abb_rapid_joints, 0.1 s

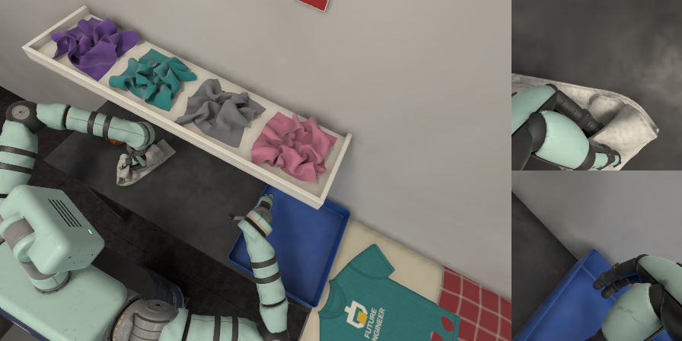R joints 46 81 -2 120 95 -99 72, 556 -338 907, 9 0 -100, 100 -1 9, 68, tips 12 -1 105, 18 79 105, 3 79 105. L joints 121 55 -97 99 148 -113 53, 476 165 847, -54 63 -56, -37 43 83, 6, tips 12 -26 106, 18 -44 106, 3 -44 106. Torso joints 99. Base. Camera 238 -366 1776, 45 11 -89, 45 -88 12
T_ROB_R: MoveAbsJ [45.6,81.0,-1.8,119.6,95.5,-98.6,72.3], vmax, fine, tool0;
T_ROB_R: g_MoveTo 67.8;
T_ROB_R: Set_thumb [12.2,-1.0,104.6];
T_ROB_R: Set_index [17.8,79.3,105.4];
T_ROB_R: Set_middle [3.1,79.3,105.3];
T_ROB_L: MoveAbsJ [121.1,54.7,-96.7,99.1,148.2,-112.7,52.6], vmax, fine, tool0;
T_ROB_L: g_MoveTo 5.7;
T_ROB_L: Set_thumb [12.5,-25.7,106.4];
T_ROB_L: Set_index [17.8,-43.6,105.9];
T_ROB_L: Set_middle [3.1,-44.4,106.3];
Set_torso [98.8];
Set_base [0.0,0.0,0.0];

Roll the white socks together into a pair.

T_ROB_R: Set_thumb [12.3,-1.0,104.6];
T_ROB_R: Set_index [17.8,79.5,105.4];
T_ROB_R: Set_middle [3.1,79.6,105.3];
T_ROB_L: MoveAbsJ [123.1,52.6,-98.4,95.8,152.1,-115.4,54.0], vmax, fine, tool0;
T_ROB_L: g_MoveTo 0.0;
T_ROB_L: Set_thumb [13.1,-40.7,102.3];
T_ROB_L: Set_index [17.5,-38.2,104.0];
T_ROB_L: Set_middle [3.6,-39.1,103.8];
Set_base [-0.1,0.0,0.0];
